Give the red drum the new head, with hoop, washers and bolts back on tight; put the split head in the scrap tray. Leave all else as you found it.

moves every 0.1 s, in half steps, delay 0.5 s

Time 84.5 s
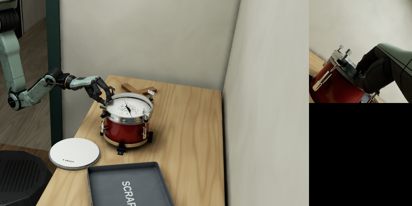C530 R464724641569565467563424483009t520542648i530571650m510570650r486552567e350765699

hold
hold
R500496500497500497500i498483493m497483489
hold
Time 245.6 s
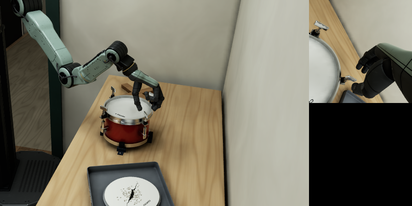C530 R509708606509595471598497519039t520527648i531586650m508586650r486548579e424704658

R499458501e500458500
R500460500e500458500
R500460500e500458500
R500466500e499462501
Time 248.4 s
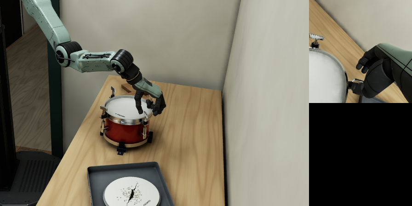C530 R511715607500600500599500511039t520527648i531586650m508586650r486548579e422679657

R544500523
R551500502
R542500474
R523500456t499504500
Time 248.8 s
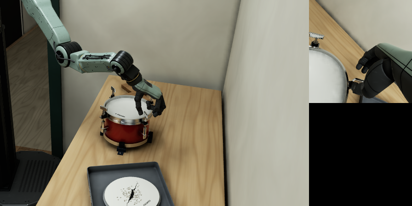C530 R511716607500600500599500511039t520527648i531586650m508586650r486548579e422679657

R495498451t498504500
R472498457
R456500477t496500500
R448502500t496497500
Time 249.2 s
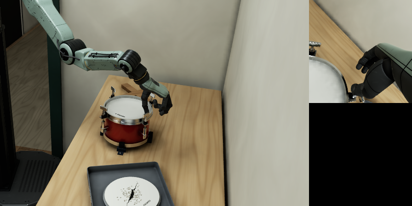C530 R519716611499600501599501511042t520524649i531586650m508586650r486548579e427675658

R457504525
R473504543500500500500t500494501
R498504551t502494501
R522502546t504495501
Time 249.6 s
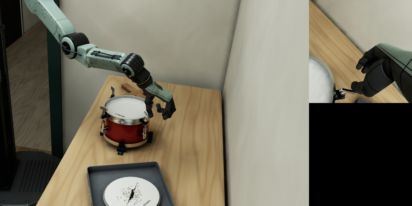C530 R520715602500600501599500511036t522530649i531586650m508586650r486548579e428667652

R543500527
R551500504t505502500
R543500475t503505499
R526500458t501506499
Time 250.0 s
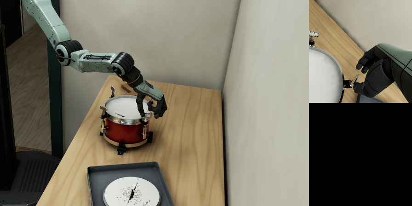C530 R512716606500600500599500511038t515529648i531586650m508586650r486548579e422678656

R499498452t499506499
R474498455t497504499
R457500473t496502500
R449502496t495499500
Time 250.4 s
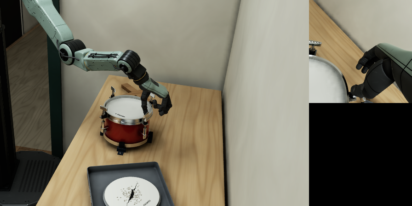C530 R519716611500600500599500511046t520520650i531586650m508586650r486548579e426676658

R454504522t496496501
R467504543t498493501
R496504551t501493501
R521502548t503495501
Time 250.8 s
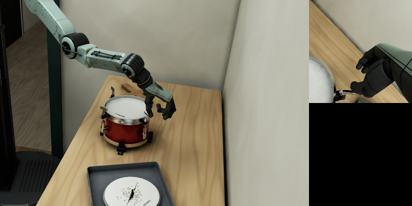C530 R521716603500600500599500511037t523530648i531586650m508586650r486548579e428667652

R542500529t505498501
R551500507
R543500478t504504500
R527500460t502506499
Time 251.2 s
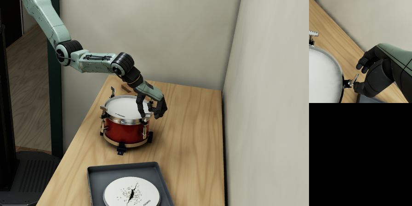C530 R512716605501600500599499511037t515529648i531586650m508586650r486548579e422678656

R500500453t499507499
R476500455t497505499
R457500470t495502500
R449502493t495499500
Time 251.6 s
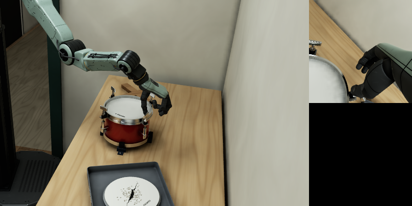C530 R519716611500600500599500511046t520520649i531586650m508586650r486548579e426676658

R452504521t496496500
R468504542t498494501
R494502552t500493501
R520502549t503495501
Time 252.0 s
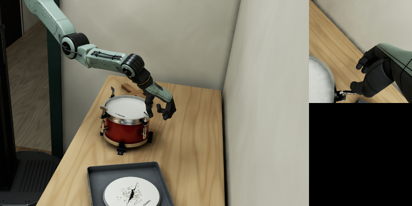C530 R521716603500600500599500511037t524530648i531586650m508586650r486548579e428667653

R539502529t505498501
R550500509t505502500
R543500481t504504500
R529500461t502507499
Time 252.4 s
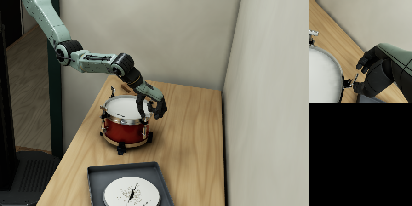C530 R512716605501600500599499511037t516529648i531586650m508586650r486548579e422678656

R503498453t500507499
R481498454t497505499
R464500468t496502500
R456502485t495499500
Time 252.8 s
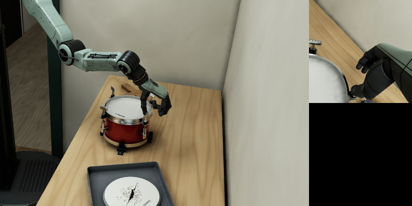C530 R519717611500600500599500511046t519520649i531586650m508586650r486548579e426676658

R459504505t495496501
R468504516t497494501
R481502523t499493501
R488502524t501494501
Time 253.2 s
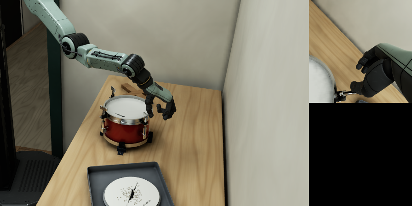C530 R521716603500600500599500511036t524530648i531586650m508586650r486548579e429667653

R495500523t502495500
R500500520t503497500
R507500518t504498500
R513500518t505500500
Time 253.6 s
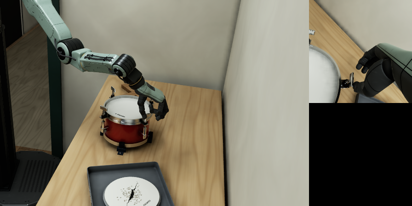C530 R513717602500600500599500511036t517530648i531586650m508586650r486548579e423675654

R520500517t505502500
R526498516t506504500
R527498518t507508500
R529500516t509513500
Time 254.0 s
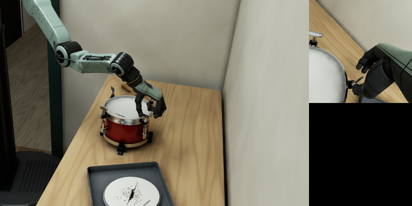C530 R512717607500600500599500511042t516524649i531586650m508586650r486548579e422679657

R526500516t510519500
R523500516t511524499
Rt512530498
Rt513534497
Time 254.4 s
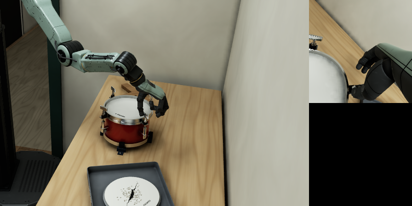C530 R515717609500600500599500511051t515516649i531586650m508586650r486548579e424678658

Rt514537496
Rt515541495
Rt515543493
Rt515545492
